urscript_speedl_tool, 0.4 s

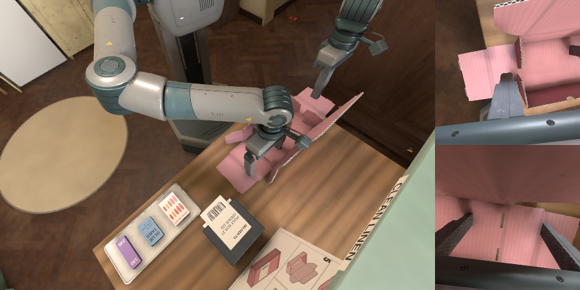R 114 618 252, 5 100 -6, -74 0 -67, 126. L 288 535 441, -5 99 -15, -73 -14 -67, 0. Base. Camera 633, -5 89 44, 100 6 0

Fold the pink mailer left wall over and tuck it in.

speedl(in_tool([0.000, -0.001, 0.000, 0.00, 0.00, 0.00]), a=5) # right
rq_move(4) # right
speedl(in_tool([-0.006, -0.197, 0.094, 0.20, -0.11, 0.02]), a=5) # left
rq_move(255) # left
set_base([0.000, 0.000, 0.000])
